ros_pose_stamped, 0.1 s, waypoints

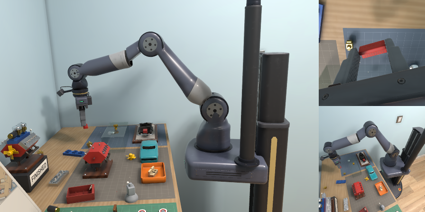R 635 41 107, 2 -4 -100, 50 -87 4, 43. Base. Camera 82 1093 426, 18 -96 -22, -98 -18 -3
pose: {position: {x: 0.6348, y: 0.0405, z: 0.1070}, orientation: {x: 0.966, y: 0.259, z: 0.006, w: 0.020}}
gripper: {position: 0.0426}
base: {forward: 0.0000, left: 0.0000, turn_left: 0.000}

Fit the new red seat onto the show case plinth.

pose: {position: {x: 0.5776, y: 0.0002, z: 0.1121}, orientation: {x: 0.999, y: 0.037, z: 0.002, w: 0.034}}
gripper: {position: 0.0367}
base: {forward: 0.0002, left: -0.0001, turn_left: 0.001}
